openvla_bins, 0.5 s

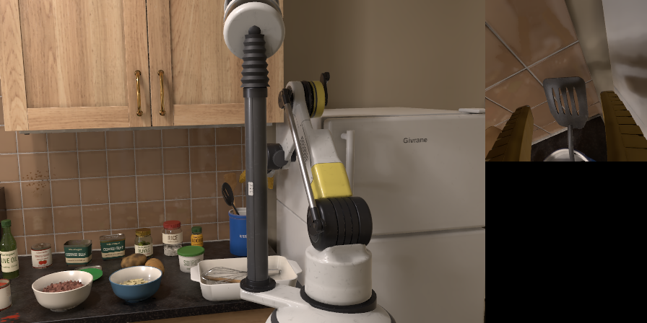R 54 87 1952, -17 45 88, 97 21 8, 97. Camera 625, -2 -99 -15

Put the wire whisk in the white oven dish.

142 118 81 122 156 146 180
